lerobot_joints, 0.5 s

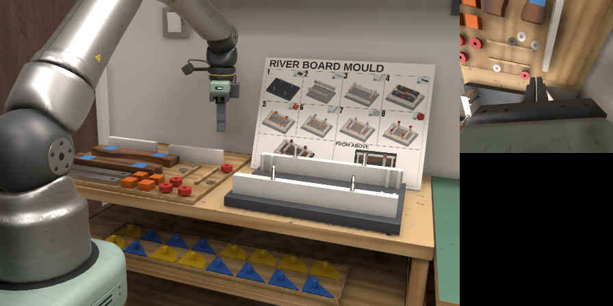R joints -1 41 -7 75 5 64 68, 656 -29 118, 0 0 -100, 96 27 0, 2. Torso joints 472. Base. Camera -430 -472 375, 90 35 -27, 36 -93 2
{"j1.pos": -1.4, "j2.pos": 40.9, "j3.pos": -6.8, "j4.pos": 75.4, "j5.pos": 5.0, "j6.pos": 63.9, "j7.pos": 68.4, "grip.pos": 2, "t1.pos": 472.2, "forward.pos": 0.0, "left.pos": 0.0, "turn_left.pos": 0.0}

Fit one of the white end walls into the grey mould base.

{"j1.pos": -8.2, "j2.pos": 45.3, "j3.pos": -8.8, "j4.pos": 71.5, "j5.pos": 7.0, "j6.pos": 63.6, "j7.pos": 83.7, "grip.pos": 25, "t1.pos": 472.1, "forward.pos": 0.0, "left.pos": -0.2, "turn_left.pos": 0.0}
